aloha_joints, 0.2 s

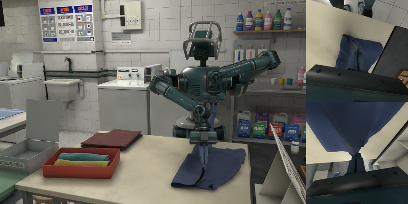R joints 99 16 -119 62 82 -52 -120, 689 -130 921, 53 -4 -85, 8 100 0, 3. L joints 120 14 -105 112 116 -74 -108, 328 -6 1013, 0 0 -100, 33 94 0, 5. Torso joints 373. Base. Camera 1698 -364 1397, -98 3 -22, 3 100 -2
[2.094, 0.242, -1.824, 1.963, 2.016, -1.290, -1.885, 0.04, 1.729, 0.271, -2.078, 1.085, 1.437, -0.900, -2.103, 0.03, 0.373, 0.000, 0.000, 0.000]

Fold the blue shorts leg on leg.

[2.094, 0.237, -1.822, 1.962, 2.017, -1.290, -1.881, 0.05, 1.731, 0.278, -2.079, 1.093, 1.434, -0.898, -2.102, 0.01, 0.373, 0.001, 0.001, 0.000]
